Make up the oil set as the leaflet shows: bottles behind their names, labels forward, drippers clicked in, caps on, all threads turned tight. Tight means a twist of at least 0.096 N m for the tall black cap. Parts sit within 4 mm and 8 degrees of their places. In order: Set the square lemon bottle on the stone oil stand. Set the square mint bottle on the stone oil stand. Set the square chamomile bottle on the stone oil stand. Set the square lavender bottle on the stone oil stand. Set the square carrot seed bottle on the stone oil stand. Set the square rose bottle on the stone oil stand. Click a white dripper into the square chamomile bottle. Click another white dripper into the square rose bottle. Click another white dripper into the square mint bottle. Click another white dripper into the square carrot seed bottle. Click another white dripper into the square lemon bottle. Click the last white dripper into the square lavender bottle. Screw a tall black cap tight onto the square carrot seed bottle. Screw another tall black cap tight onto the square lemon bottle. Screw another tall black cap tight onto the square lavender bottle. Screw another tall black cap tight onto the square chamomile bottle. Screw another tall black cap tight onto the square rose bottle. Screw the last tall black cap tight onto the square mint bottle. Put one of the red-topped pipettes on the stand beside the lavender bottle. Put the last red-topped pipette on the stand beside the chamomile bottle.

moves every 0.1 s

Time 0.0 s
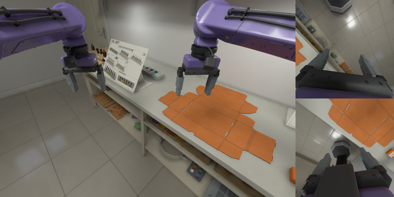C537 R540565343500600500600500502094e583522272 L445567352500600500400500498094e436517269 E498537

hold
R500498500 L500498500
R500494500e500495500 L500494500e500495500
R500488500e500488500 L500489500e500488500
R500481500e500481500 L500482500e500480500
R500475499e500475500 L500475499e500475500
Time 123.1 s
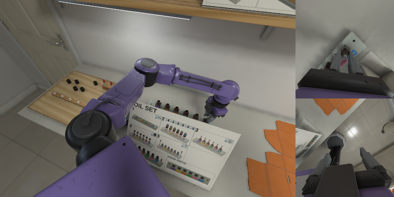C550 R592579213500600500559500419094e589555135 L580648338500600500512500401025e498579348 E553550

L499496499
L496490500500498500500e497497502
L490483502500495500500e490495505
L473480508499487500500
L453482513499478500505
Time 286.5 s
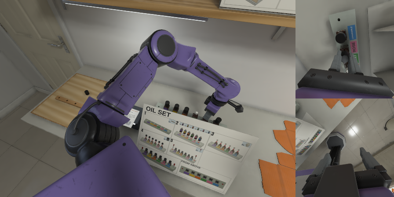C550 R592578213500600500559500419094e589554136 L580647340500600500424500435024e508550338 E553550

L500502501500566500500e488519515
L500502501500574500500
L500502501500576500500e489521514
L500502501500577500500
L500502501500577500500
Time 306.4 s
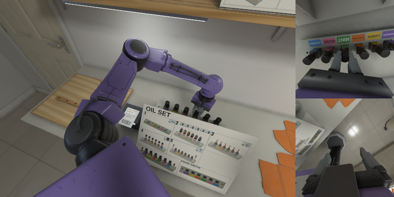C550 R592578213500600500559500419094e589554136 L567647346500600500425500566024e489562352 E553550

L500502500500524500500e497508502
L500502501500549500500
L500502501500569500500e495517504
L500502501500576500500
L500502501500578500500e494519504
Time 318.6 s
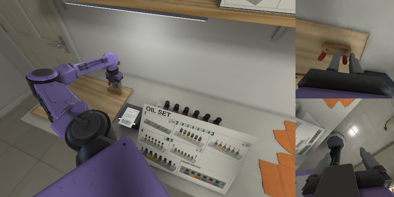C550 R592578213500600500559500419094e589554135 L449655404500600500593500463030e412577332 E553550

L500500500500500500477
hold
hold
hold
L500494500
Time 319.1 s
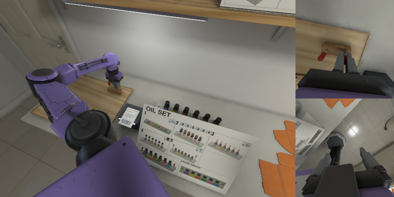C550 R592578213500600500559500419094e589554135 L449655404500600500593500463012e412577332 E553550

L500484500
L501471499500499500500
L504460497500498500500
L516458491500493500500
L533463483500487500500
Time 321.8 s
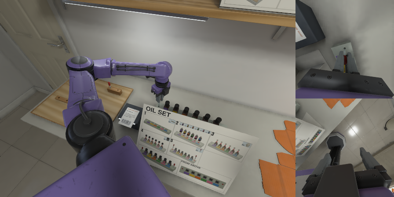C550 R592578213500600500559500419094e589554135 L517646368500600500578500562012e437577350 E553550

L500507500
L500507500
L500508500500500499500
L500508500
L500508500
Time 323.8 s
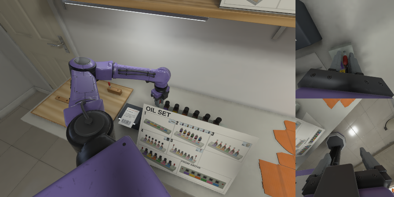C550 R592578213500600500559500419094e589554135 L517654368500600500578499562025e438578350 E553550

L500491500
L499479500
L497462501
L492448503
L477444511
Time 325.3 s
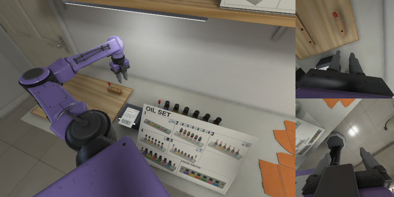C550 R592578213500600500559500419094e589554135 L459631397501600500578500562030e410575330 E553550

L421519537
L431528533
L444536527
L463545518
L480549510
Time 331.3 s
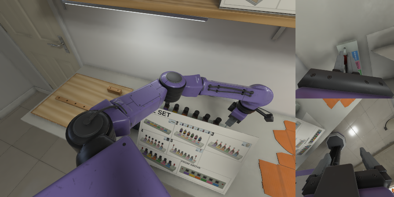C550 R592578213500600500559500419094e589554135 L604646329500600500423500436012e520582332 E553550

L499503501
L499505501
L499507501
L500508501
L500508500
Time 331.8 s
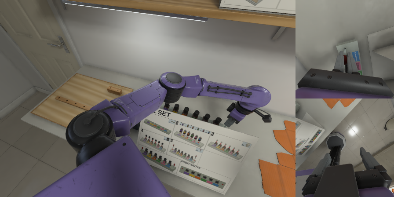C550 R592578213500600500559500419094e589554135 L603648330500600500423500436012e520583332 E553550

L500507500
L500507500
L500507500
L500508500
L500508500
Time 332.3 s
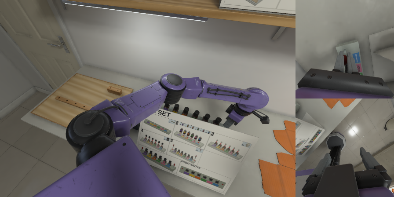C550 R592578213500600500559500419094e589554135 L604651330500600500424500436012e521584331 E553550

L500508500
L500508500
L499507500
L499506500
hold
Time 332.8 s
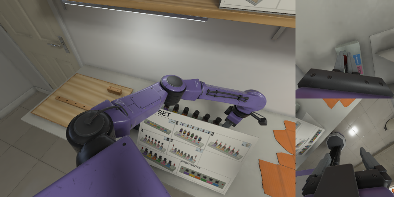C550 R592578213500600500559500419094e589554135 L603654330500600500423500436012e521585331 E553550

hold
hold
L500500500500500500513
hold
hold
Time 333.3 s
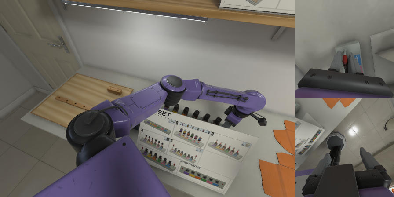C550 R592578213500600500559500419094e589554135 L603654330500600500423500436025e521585331 E553550

L500500500
L500499500
L500491500
L500481500e499494503
L500465501e496485506
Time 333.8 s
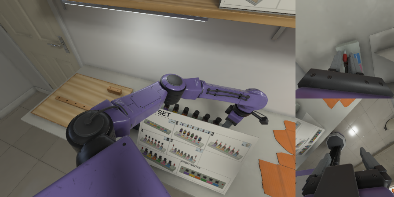C550 R592578213500600500559500419094e589554135 L603651330500600500424500436025e521584331 E553550

L500452500e497480506
L500439500e496471506
L499434500500500500525
L499437500
L499446499e500464498
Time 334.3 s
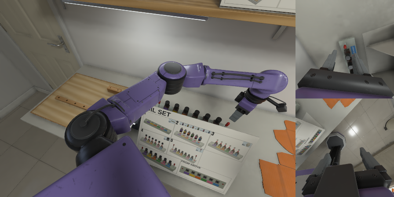C550 R592578213500600500559500419094e589554136 L603627330501600500424501436050e519573333 E553550

L500459499e501472496
L500471500e501478496
L500484500e501488497
hold
hold
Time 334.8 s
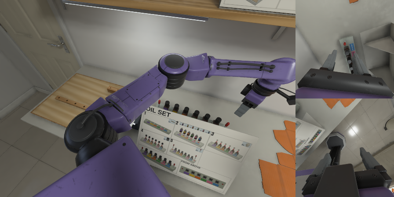C550 R592578213500600500559500419094e589554135 L603618330500600500424500436050e519565332 E553550

hold
hold
hold
hold
hold
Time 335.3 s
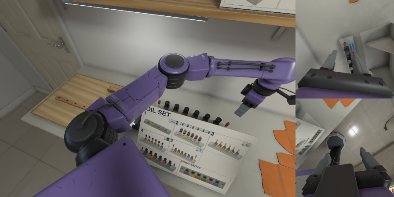C550 R592578213500600500559500419094e589554135 L603618330500600500424500436050e519565332 E553550

hold
hold
hold
hold
hold
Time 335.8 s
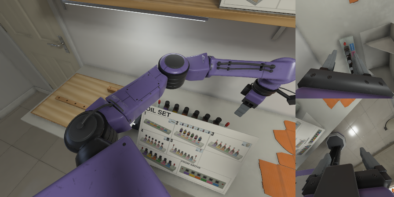C550 R592578213500600500559500419094e589554135 L603618330500600500424500436050e519565332 E553550

done
